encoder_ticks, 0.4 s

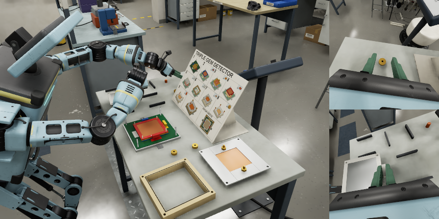R joints 99 -8 -59 66 -95 74 -37, 509 215 93, -14 69 -71, 98 19 0, 10. L joints 119 44 -101 67 -127 41 55, 782 408 63, 78 15 -60, 19 -98 0, 42. Torso joints 389. Base. Camera 554 -1004 749, 7 84 -54, 99 -12 -5
3179,1954,1375,2793,964,2891,1622,10,3398,2551,902,2807,598,2509,2678,42,389,0,0,2048

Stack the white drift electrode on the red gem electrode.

3147,2036,1355,2983,819,2838,1912,0,3398,2551,902,2807,598,2510,2679,42,389,0,0,2048
